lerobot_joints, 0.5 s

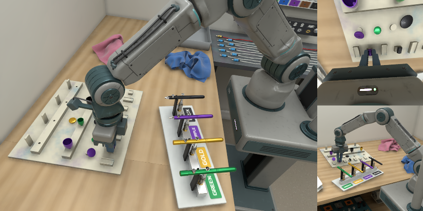R joints -29 47 6 79 -5 53 35, 576 329 833, 1 1 -100, 1 -100 -1, 11. Torso joints 453. Base. Camera 441 654 1341, 3 -72 -70, -99 -13 9
{"j1.pos": -28.8, "j2.pos": 47.4, "j3.pos": 5.9, "j4.pos": 79.0, "j5.pos": -5.3, "j6.pos": 53.3, "j7.pos": 35.4, "grip.pos": 10, "t1.pos": 452.7, "forward.pos": 0.0, "left.pos": 0.0, "turn_left.pos": 0.0}

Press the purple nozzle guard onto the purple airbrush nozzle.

{"j1.pos": -28.6, "j2.pos": 47.0, "j3.pos": 6.1, "j4.pos": 78.9, "j5.pos": -5.1, "j6.pos": 53.9, "j7.pos": 35.3, "grip.pos": 0, "t1.pos": 452.7, "forward.pos": 0.0, "left.pos": 0.0, "turn_left.pos": 0.0}
